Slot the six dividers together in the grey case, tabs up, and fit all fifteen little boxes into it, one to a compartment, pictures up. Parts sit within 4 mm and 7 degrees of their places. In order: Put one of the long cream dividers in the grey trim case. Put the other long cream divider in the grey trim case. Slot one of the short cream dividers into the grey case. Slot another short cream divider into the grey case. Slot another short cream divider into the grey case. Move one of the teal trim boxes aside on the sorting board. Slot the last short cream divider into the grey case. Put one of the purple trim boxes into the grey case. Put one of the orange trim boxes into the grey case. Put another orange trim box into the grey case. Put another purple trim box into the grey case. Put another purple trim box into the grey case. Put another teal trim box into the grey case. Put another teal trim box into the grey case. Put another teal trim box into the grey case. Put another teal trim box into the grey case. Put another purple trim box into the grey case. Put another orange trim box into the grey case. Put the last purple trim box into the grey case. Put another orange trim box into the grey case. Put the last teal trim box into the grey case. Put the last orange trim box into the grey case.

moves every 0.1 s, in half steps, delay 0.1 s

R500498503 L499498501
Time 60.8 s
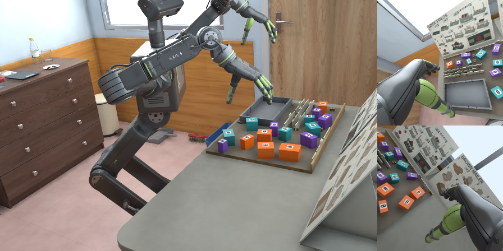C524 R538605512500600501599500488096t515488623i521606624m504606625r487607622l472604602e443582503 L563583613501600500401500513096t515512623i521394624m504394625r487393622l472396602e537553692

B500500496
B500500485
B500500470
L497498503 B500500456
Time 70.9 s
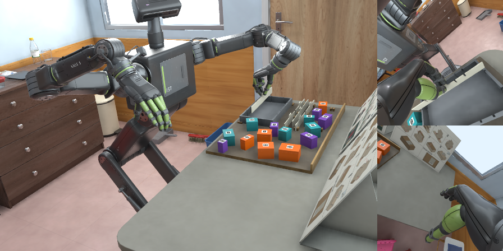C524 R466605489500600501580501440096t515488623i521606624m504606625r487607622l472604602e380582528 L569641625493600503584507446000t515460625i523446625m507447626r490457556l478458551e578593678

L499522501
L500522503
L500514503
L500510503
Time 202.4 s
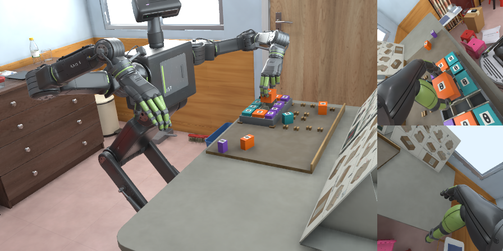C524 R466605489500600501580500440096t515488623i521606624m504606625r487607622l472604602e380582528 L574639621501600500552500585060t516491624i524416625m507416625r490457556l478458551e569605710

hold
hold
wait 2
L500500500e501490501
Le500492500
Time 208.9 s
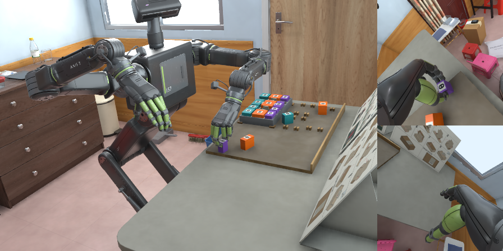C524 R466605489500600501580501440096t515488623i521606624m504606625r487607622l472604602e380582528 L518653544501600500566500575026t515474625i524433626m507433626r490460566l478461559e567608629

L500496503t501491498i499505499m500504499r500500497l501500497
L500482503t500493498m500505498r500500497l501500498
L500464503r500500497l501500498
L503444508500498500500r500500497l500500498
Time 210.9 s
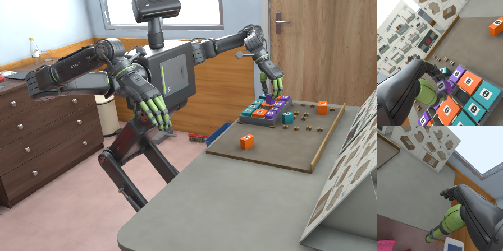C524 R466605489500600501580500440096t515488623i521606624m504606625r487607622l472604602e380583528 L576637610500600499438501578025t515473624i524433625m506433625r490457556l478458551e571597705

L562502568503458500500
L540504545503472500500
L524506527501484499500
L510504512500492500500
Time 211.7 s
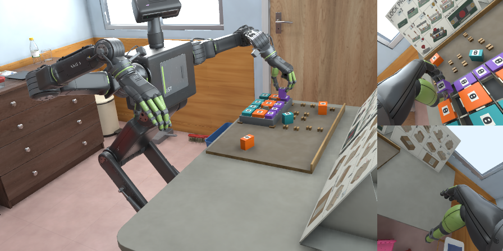C524 R466605489500600501580500440096t515488623i521606624m504606625r487607622l472604602e380583528 L590639626500600500414500552025t515473624i524433625m506433625r490457556l478458551e565599715

hold
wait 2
L501500499
hold
Le499490501
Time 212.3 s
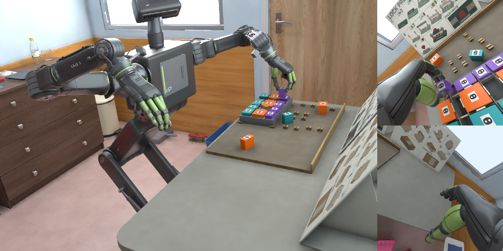C524 R466605489500600501580500440096t515488623i521606624m504606625r487607622l472604602e380582528 L590639626500600500415500552025t515473624i524433625m506433625r490457556l478458551e566599715

hold
hold
L499508501501502499500
L497518500503504497500
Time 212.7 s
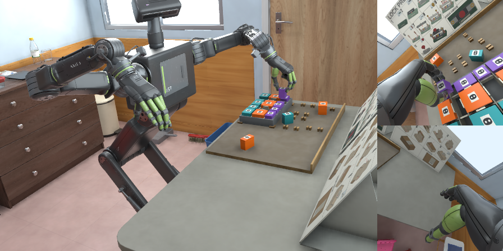C524 R466605489500600501580500440096t515488623i521606624m504606625r487607622l472604602e380582528 L590639626501600500415500552025t515473624i524433625m506433625r490457556l478458551e565598715

L499528501503504497500
L499534501
L499538501
L499538501
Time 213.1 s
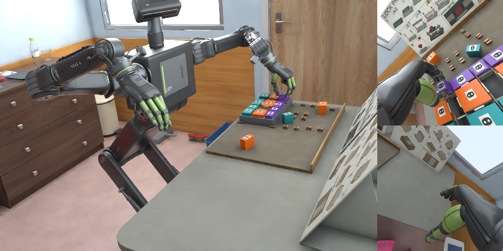C524 R466605489500600501580500440096t515488623i521606624m504606625r487607622l472604602e380582528 L590646626502600502416501554025t515473624i524433625m506433625r490457556l478458551e565600715

L500530500
L501518501
L500508500
hold
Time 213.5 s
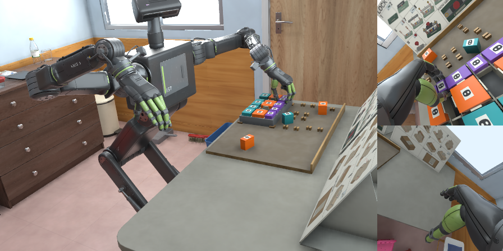C524 R466605489500600501580500440096t515488623i521606624m504606625r487607622l472604602e380582528 L590652626502600502416501554025t515473624i524433625m506433625r490457556l478458551e565601715

hold
hold
Lt500496500i500502500m500502500
Lt500501500i500501500m500501500
L501492501t500502500i500498500m500498500
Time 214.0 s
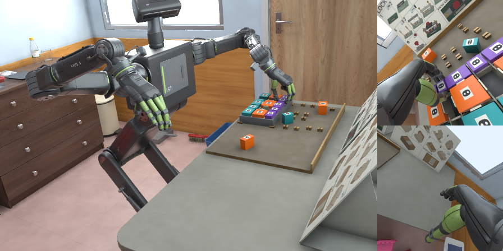C524 R466605489500600501580500440096t515488623i521606624m504606625r487607622l472604602e380582528 L590652626502600502416501554026t515473624i524433625m506433625r490457556l478458551e566602715

L501480501t500503500i500496500m500496500
L508466497t500500499i500499500m500499500
L521458489500496500500t500504500i500496500m500496500r500501501l500501501
L546462480499492501500t500507500i500493500m500493500r500501502l500500503
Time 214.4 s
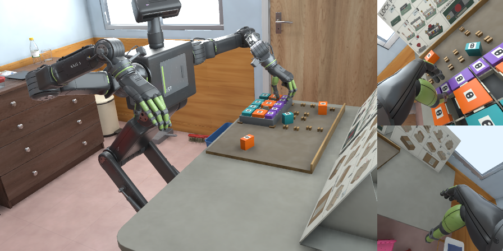C524 R466605489500600501580500440096t515488623i521606624m504606625r487607622l472604602e380582528 L591647625502600502416501554030t515475624i524430625m506430625r490457556l478458551e566601715

L576476464499488501500t500508500r500502506l500501504
L596488455499484501500r500501504l501502506
L605498450499484501500r500502504e532488429
L603504450497484500500r500502503l501500502
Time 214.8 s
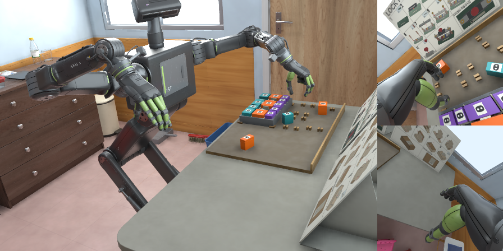C524 R466605489500600501580500440096t515488623i521606624m504606625r487607622l472604602e380582528 L608642617500600501411500545045t515483624i524423625m507423625r490459561l478460556e571599705

L592508456499484499500r500501503l500500502
L569514469499488499500
L543518483499492499500r500500502
L521514492r500500502
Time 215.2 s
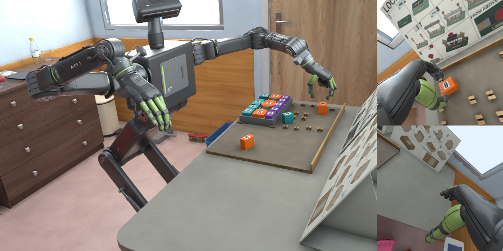C524 R466605488500600501580501440096t515488623i521606624m504606625r487607622l472604602e380583528 L626645608499600500407499536046t515484624i524423625m507423625r490461564l478460559e577598690

Ll501501501
Lr500499501
hold
hold
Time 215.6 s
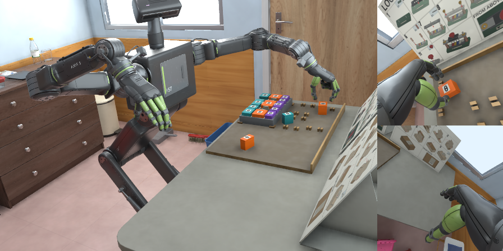C524 R466605489500600501580501440096t515488623i521606624m504606625r487607622l472604602e380583528 L627646607500600500406500535046t515484624i524423625m507423625r490460566l479461560e577599688

hold
hold
L499498504
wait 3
L499512501
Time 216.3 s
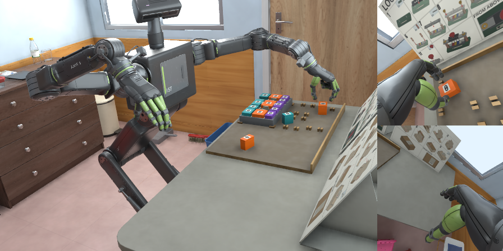C524 R466605489500600501580501440096t515488623i521606624m504606625r487607622l472604602e380583528 L627646608500600500406500535046t515484624i524423625m507423625r490460566l479461560e577599689

L499524501500498500500t500497501i500503500m500503500
L500530503t501496500i500502500m500502500r500500499l500500499
L500528503t500496500i500504500m500504500r499500500
L500516503t500489500i500511500m500511500r499500500
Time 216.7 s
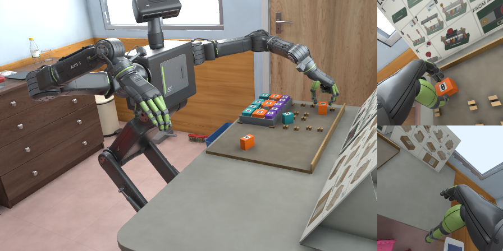C524 R466605489500600501580501440096t515488623i521606624m504606625r487607622l472604602e380583528 L627651608500600500406500534041t515481624i524425625m506425625r490460566l479461560e577601688

L499504501t500497500i500502500m500502500r500499500
Lt500498500i500503500m500503500r501500500
Lt500498499i500502499m500501499
Lt501494499i499505499m500505499r500500498l500499498
L499496501t501492499i499505499r500500497l501500497
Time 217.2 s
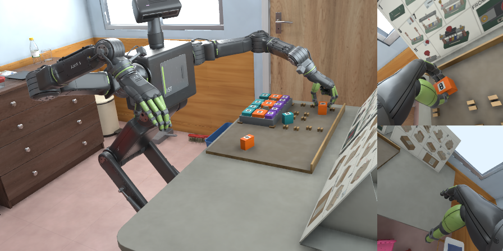C524 R466605489500600501580501440096t515488623i521606624m504606625r487607622l472604602e380583528 L627653608500600500406500534032t515477624i524430625m507430625r490460566l479461559e577602688

L499482501l501499497
L499466501t501492498m500504499r500500497l501499497
L494444503501504499500r500500497
L485428502501514499500t500492498l500500498e496472510
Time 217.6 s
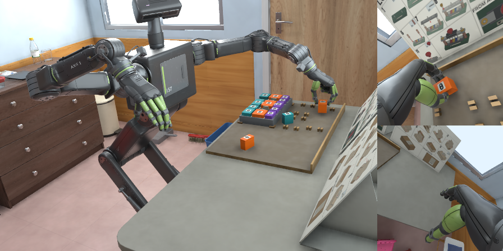C524 R466605489500600501580501440096t515488623i521606624m504606625r487607622l472604602e380583528 L627650608500600500406500534030t515476624i523431625m507431625r490460562l479460556e577601688

L460440502500534500500r500500497l500500498e490474532
L436460504499554501500
L418482506499568501500r500499497l500499498
L410492507500576500500
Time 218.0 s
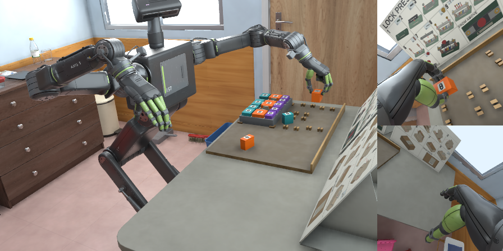C524 R466606489500600501580501440096t515488623i521606624m504606625r487607622l472604602e380582528 L619638608501600500417500556030t515476624i523431625m507431625r491460559l479460553e575597694

L404498507500580500500
L404498504500582503500m499504499r499499499l500499499
L404498504500582503500
L405498503499580501500
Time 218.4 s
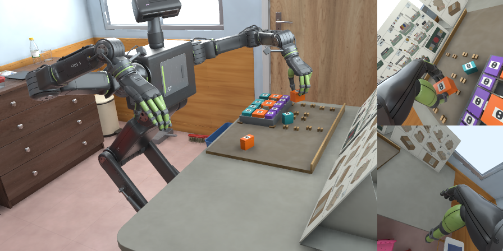C524 R466605489500600501580501440096t515488623i521606624m504606625r487607622l472604602e380582528 L599637609501600500463500593030t515476624i523431625m507431625r490459557l479459552e572599704

L405498503499580501500r500499499e499502501
L407500504500580503500e504500493
L417502505501570501500
L432504503501556501500
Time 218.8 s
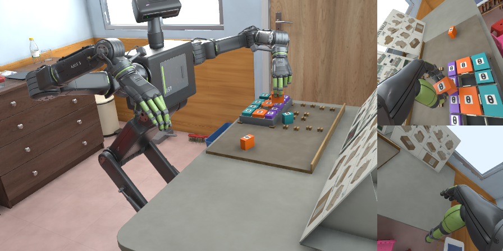C524 R466605489500600501580501440096t515488623i521606624m504606625r487607622l472604602e380582528 L578637609501600500522500598030t515476624i523431625m506431625r490458556l478458551e571600705

L453508501500540503500
L475508501499524501500
L489504503
L496500502
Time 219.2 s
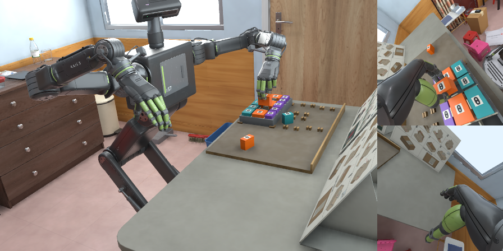C524 R466605489500600501580501440096t515488623i521606624m504606625r487607622l472604602e380582528 L568638610501600500551500586030t515476624i523431625m506431625r490458556l478458551e573601702

hold
hold
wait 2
L500506503497502500500
L499516504
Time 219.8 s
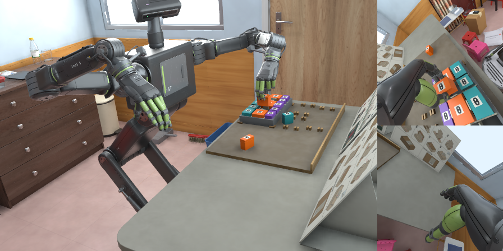C524 R466605489500600501580501440096t515488623i521606624m504606625r487607622l472604602e380582528 L567639610501600500552500585030t515476624i523431625m506431625r490458556l478458551e573601702

L499526504
L500530503
L500528503
L500526503
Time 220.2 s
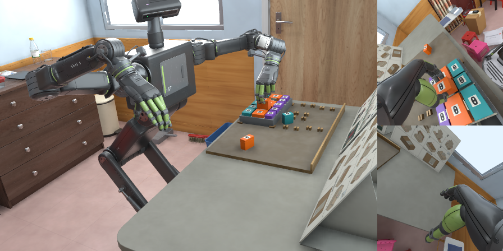C524 R466605489500600501580500440096t515488623i521606624m504606625r487607622l472604602e380582528 L567644610501600498553501585030t515476624i523431625m506431625r490458556l478458551e572603703

L499520501499500499500
L499512501
hold
hold
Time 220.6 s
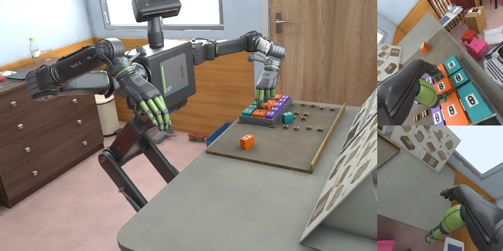C524 R466605489500600501580501440096t515488623i521606624m504606625r487607622l472604602e380582528 L567648610501600498553501585030t515476624i523431625m506431625r490458556l478458551e572605703

L501498501
hold
hold
hold
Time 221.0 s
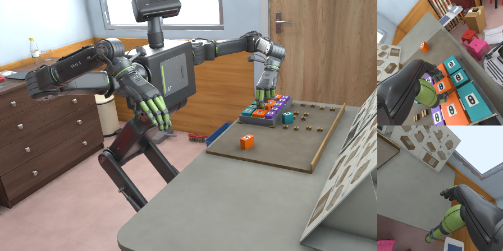C524 R466605489500600501580501440096t515488623i521606624m504606625r487607622l472604602e380582528 L567649610501600498553501585030t515476624i523431625m506431625r490458556l478458551e572605703

Lt500496500i500502500m500502500
Lt499500500i500501500m500501500
L500492500500502500500t500502500i500498500m500498500
L504480498500504500500t500504500i500496500m500496500
L516474488500516500500t500500499i500499500m500499500
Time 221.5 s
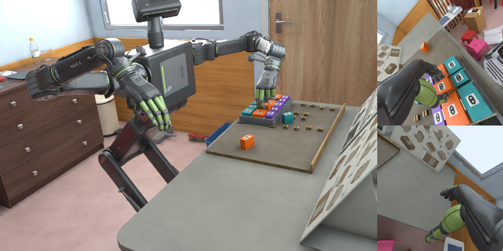C524 R466605489500600501580500440096t515488623i521606624m504606625r487607622l472604602e380582528 L567647610501600498553501584033t514478624i523430625m506430626r490458556l478458551e572605703

L533478470501536499500t500504500i500495500m500495500r500501501l500501501e526490437
L548486454503552500500t500506500i500493500m500492500r500503503l500500503
L558492442503564500500t500507501r500501506l500502505
L560500441503568500500t501500501i500501500m500501500r500501505l500501503
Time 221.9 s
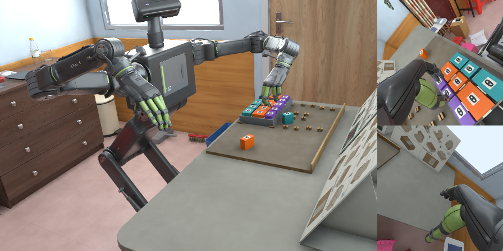C524 R466605489500600501580500440096t515488623i521606624m504606625r487607622l472604602e380582528 L575643602501600499576500565045t514483624i524423625m506423626r490460558l478459553e577603690

L554506447501564499500t501497500i500503500l501503504
L541510461501548499500t501501500i500498500m500499500r500500502l501501503
L526514478501530499500r500500502l501501503
L514512491500516497500t500504500r500500502
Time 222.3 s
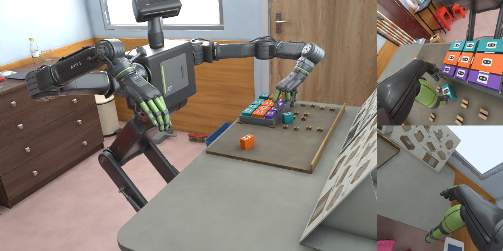C524 R466606488500600501580501440096t515488623i521606624m504606625r487607622l472604602e380582528 L586645591500600500596500528045t515483624i524423625m506423626r490460563l479461558e579604662

L506508500r500500502l500500502
Lr500500502
hold
hold
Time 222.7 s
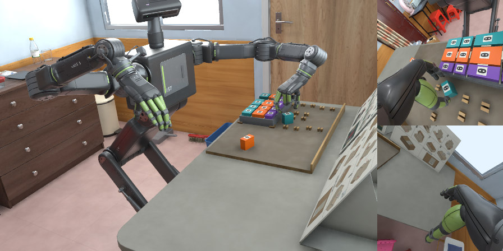C524 R466605489500600501580501440096t515488623i521606624m504606625r487607622l472604602e380582528 L587647591501600500597499523051t515486624i524420625m506420626r490460565l479461560e578605657

L500510503499498501500
L502522504t500499500m500501500e501506501
L502528504499500501500t500495500i500502500m500503499r500500499l500500499e499510504
L500524503i500505500m500505500r500500501e500508500
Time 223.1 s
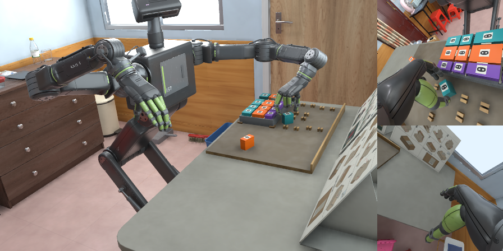C524 R466605489500600501580501440096t515488623i521606624m504606625r487607622l472604602e380582528 L587650591500600499597500524050t515486624i524420625m506421626r490460566l479461560e578606658

L500516503t500488500i500512500m500512500r500500501
Lt500496500i500506500m500505500r500500501l501500500
Lt500495499m500502499r500500499l501500500
Lt501491498i500502499m500502498r500500497l501500497
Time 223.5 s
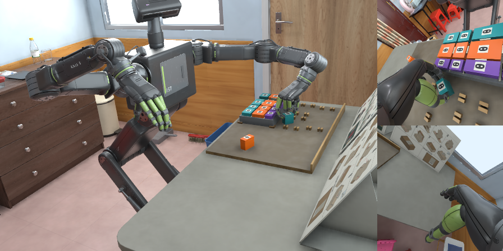C524 R466605489500600501580501440096t515488623i521606624m504606625r487607622l472604602e380583528 L587653591500600499597500524037t515479625i524428626m506428626r490460566l479461559e578607658

hold
L499496501i499504499m500505499r500500497
L497482503r500500497l501500497
L499466504t500493499r500500497
